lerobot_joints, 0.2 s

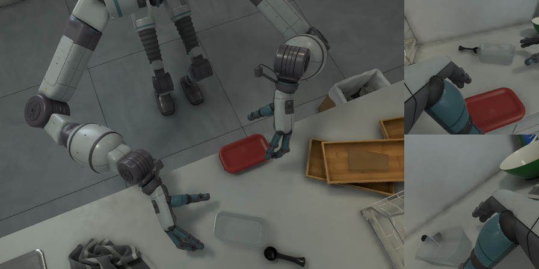R joints 79 50 -38 106 -142 43 -78, 899 -201 60, 46 78 -42, 86 -51 -1, 119, tips 21 -14 152, 30 130 154, 6 130 155. L joints 86 33 -30 120 50 -95 60, 732 73 97, 0 -42 -91, -100 1 0, 119, tips 22 12 152, 30 -128 154, 6 -128 154. Torso joints 278. Camera 997 -241 1048, -33 14 -93, 38 93 0
{"right_j1.pos": 79.4, "right_j2.pos": 49.8, "right_j3.pos": -38.2, "right_j4.pos": 106.3, "right_j5.pos": -142.3, "right_j6.pos": 43.2, "right_j7.pos": -77.6, "right_grip.pos": 100, "right_thumb_x.pos": 21.4, "right_thumb_y.pos": -13.6, "right_thumb_z.pos": 151.9, "right_index_x.pos": 29.9, "right_index_y.pos": 129.9, "right_index_z.pos": 153.5, "right_middle_x.pos": 5.8, "right_middle_y.pos": 130.3, "right_middle_z.pos": 154.5, "left_j1.pos": 86.1, "left_j2.pos": 32.9, "left_j3.pos": -29.5, "left_j4.pos": 120.4, "left_j5.pos": 50.4, "left_j6.pos": -95.1, "left_j7.pos": 60.2, "left_grip.pos": 100, "left_thumb_x.pos": 21.5, "left_thumb_y.pos": 12.1, "left_thumb_z.pos": 152.3, "left_index_x.pos": 29.9, "left_index_y.pos": -128.1, "left_index_z.pos": 154.1, "left_middle_x.pos": 5.8, "left_middle_y.pos": -128.4, "left_middle_z.pos": 154.5, "t1.pos": 277.7}

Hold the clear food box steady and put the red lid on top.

{"right_j1.pos": 79.5, "right_j2.pos": 49.7, "right_j3.pos": -38.1, "right_j4.pos": 105.8, "right_j5.pos": -142.5, "right_j6.pos": 43.2, "right_j7.pos": -77.6, "right_grip.pos": 100, "right_thumb_x.pos": 21.2, "right_thumb_y.pos": -13.5, "right_thumb_z.pos": 151.9, "right_index_x.pos": 30.0, "right_index_y.pos": 129.5, "right_index_z.pos": 153.6, "right_middle_x.pos": 5.7, "right_middle_y.pos": 130.2, "right_middle_z.pos": 154.5, "left_j1.pos": 86.1, "left_j2.pos": 32.9, "left_j3.pos": -29.5, "left_j4.pos": 120.3, "left_j5.pos": 50.5, "left_j6.pos": -95.0, "left_j7.pos": 60.2, "left_grip.pos": 100, "left_thumb_x.pos": 21.5, "left_thumb_y.pos": 12.3, "left_thumb_z.pos": 152.6, "left_index_x.pos": 29.9, "left_index_y.pos": -128.1, "left_index_z.pos": 154.1, "left_middle_x.pos": 5.8, "left_middle_y.pos": -128.5, "left_middle_z.pos": 154.4, "t1.pos": 277.8}
